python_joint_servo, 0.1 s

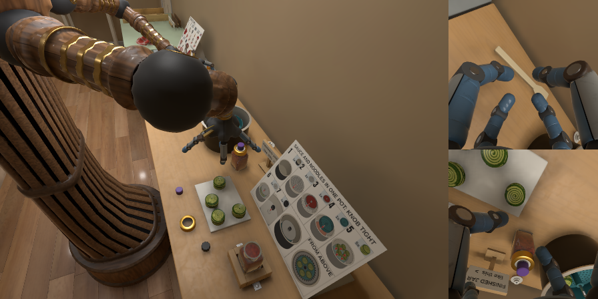R joints 59 95 -117 122 79 -64 -8, 546 -289 174, 1 1 -100, 30 95 1, 67, tips 0 -43 179, 146 0 158, 0 43 179, -142 0 161. L joints 67 77 -122 123 6 -64 -80, 696 320 169, 76 9 -64, 62 20 76, 46, tips 0 32 179, 33 0 179, 0 -33 178, -33 0 179. Torso joints 447. Base. Camera 309 -892 804, 27 67 -69, 94 -35 3
right.servo_j([1.029, 1.659, -2.047, 2.126, 1.381, -1.108, -0.145])
right.gripper.move(0.067)
right.move_thumb(0.000, -0.043, 0.179)
right.move_index(0.146, 0.000, 0.158)
right.move_middle(0.000, 0.043, 0.179)
right.move_ring(-0.142, 0.000, 0.161)
left.servo_j([1.176, 1.341, -2.133, 2.145, 0.111, -1.122, -1.401])
left.gripper.move(0.046)
left.move_thumb(0.000, 0.032, 0.179)
left.move_index(0.033, 0.000, 0.179)
left.move_middle(0.000, -0.033, 0.178)
left.move_ring(-0.033, 0.000, 0.179)
torso.move(0.447)
base.move(0.000, 0.000, 0.000)

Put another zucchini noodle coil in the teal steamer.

right.servo_j([1.081, 1.618, -2.111, 2.119, 1.311, -1.080, -0.171])
right.gripper.move(0.068)
right.move_thumb(0.000, -0.044, 0.179)
right.move_middle(0.000, 0.044, 0.179)
right.move_ring(-0.147, 0.000, 0.157)
left.servo_j([1.175, 1.341, -2.132, 2.143, 0.112, -1.122, -1.401])
left.gripper.move(0.045)
left.move_ring(-0.032, 0.000, 0.179)
